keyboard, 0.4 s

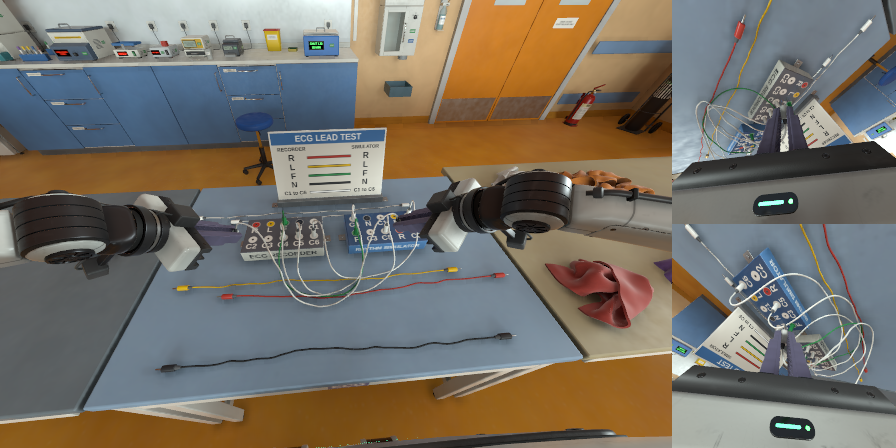R 152 369 361, -36 73 58, -60 30 -74, 11. L -229 368 327, 25 74 62, -71 -30 64, 11. Base. Head -4 46. Camera 535, 0 72 70, 100 0 0

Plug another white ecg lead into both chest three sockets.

R> a29 r8 w45 i2 e6 j15 x11 L> d20 r9 w51 i5 q7 l14 x11
